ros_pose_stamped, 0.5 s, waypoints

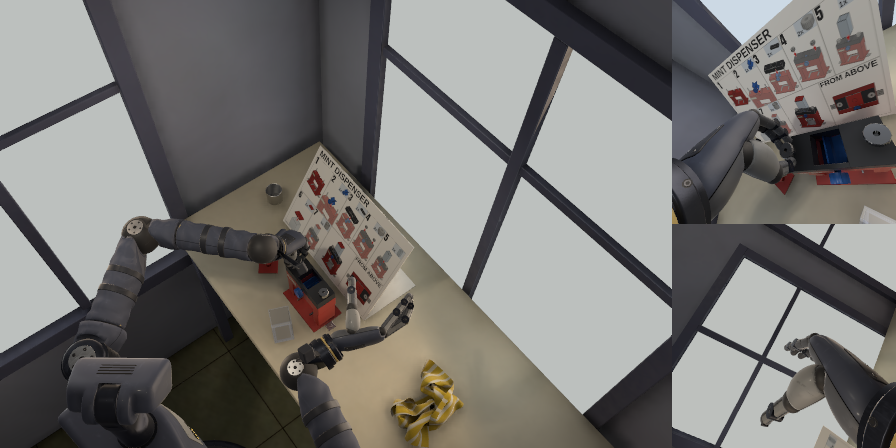R 544 -203 553, 89 39 23, 40 -92 0, 96, tips 15 -12 123, 21 106 124, 4 106 125, -13 107 122, -28 104 102. L 623 133 171, -1 0 -100, -99 -16 1, 19, tips 15 -30 124, 24 -65 125, 6 -64 125, -10 -40 60, -21 -40 54. Base. Camera 68 -523 1686, 40 36 -84, 67 -74 0
right_pose: {position: {x: 0.5438, y: -0.2033, z: 0.5531}, orientation: {x: -0.608, y: -0.127, z: -0.767, w: 0.163}}
right_gripper: {position: 0.0960}
right_thumb: {thumb_x: 0.0150, thumb_y: -0.0120, thumb_z: 0.1231}
right_index: {index_x: 0.0211, index_y: 0.1057, index_z: 0.1242}
right_middle: {middle_x: 0.0040, middle_y: 0.1063, middle_z: 0.1253}
right_ring: {ring_x: -0.0125, ring_y: 0.1067, ring_z: 0.1216}
right_little: {little_x: -0.0281, little_y: 0.1044, little_z: 0.1022}
left_pose: {position: {x: 0.6229, y: 0.1330, z: 0.1707}, orientation: {x: 0.763, y: -0.647, z: -0.004, w: 0.002}}
left_gripper: {position: 0.0194}
left_thumb: {thumb_x: 0.0152, thumb_y: -0.0299, thumb_z: 0.1238}
left_index: {index_x: 0.0236, index_y: -0.0650, index_z: 0.1251}
left_middle: {middle_x: 0.0061, middle_y: -0.0636, middle_z: 0.1247}
left_ring: {ring_x: -0.0100, ring_y: -0.0404, ring_z: 0.0599}
left_little: {little_x: -0.0213, little_y: -0.0399, little_z: 0.0540}
base: {forward: 0.0000, left: 0.0000, turn_left: 0.000}

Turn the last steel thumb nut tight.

right_pose: {position: {x: 0.5441, y: -0.2032, z: 0.5530}, orientation: {x: -0.608, y: -0.126, z: -0.766, w: 0.163}}
left_pose: {position: {x: 0.6228, y: 0.1325, z: 0.1707}, orientation: {x: 0.370, y: -0.929, z: 0.001, w: 0.000}}
left_gripper: {position: 0.0039}
left_thumb: {thumb_x: 0.0163, thumb_y: -0.0417, thumb_z: 0.1210}
left_index: {index_x: 0.0225, index_y: -0.0591, index_z: 0.1231}
left_middle: {middle_x: 0.0060, middle_y: -0.0587, middle_z: 0.1227}
left_ring: {ring_x: -0.0100, ring_y: -0.0414, ring_z: 0.0569}
left_little: {little_x: -0.0214, little_y: -0.0410, little_z: 0.0514}
base: {forward: 0.0000, left: -0.0001, turn_left: 0.000}
